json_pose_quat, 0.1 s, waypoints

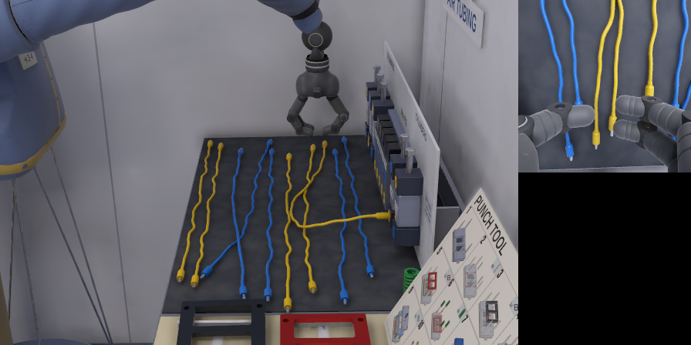R 827 160 75, 1 3 -100, -99 10 -1, 21, tips 0 -22 159, 15 21 160, -15 21 160. Base. Camera 774 -1791 821, -5 91 -40, 100 4 -3
{"arm": {"position": [0.827, 0.160, 0.075], "rotation": [0.014, -0.669, 0.743, 0.009], "gripper": 0.021, "thumb": [0.000, -0.022, 0.159], "index": [0.015, 0.021, 0.160], "middle": [-0.015, 0.021, 0.160]}, "base": [0.000, 0.000, 0.000]}

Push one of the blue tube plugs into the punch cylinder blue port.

{"arm": {"position": [0.824, 0.181, 0.066], "rotation": [0.014, -0.661, 0.750, 0.010], "gripper": 0.022, "thumb": [0.000, -0.023, 0.159], "index": [0.015, 0.020, 0.160]}, "base": [0.001, 0.000, 0.001]}
